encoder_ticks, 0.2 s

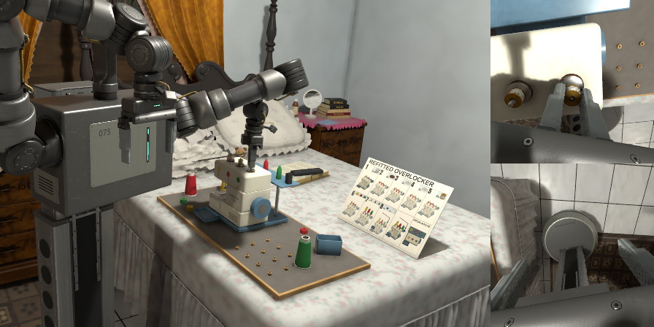R joints 163 15 -122 119 -44 56 -162, 373 -110 1222, 0 0 -100, 0 -100 0, 110. L joints 124 44 78 123 67 13 -29, 85 641 969, 0 -1 -100, 80 -60 0, 19. Torso joints 705. Base. Camera 1148 -764 1529, -58 75 -30, 77 63 7
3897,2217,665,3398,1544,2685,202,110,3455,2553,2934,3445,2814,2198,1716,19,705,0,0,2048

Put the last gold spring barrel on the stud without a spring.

3897,2217,665,3398,1544,2685,201,110,3449,2558,2947,3446,2809,2186,1716,0,705,0,0,2048
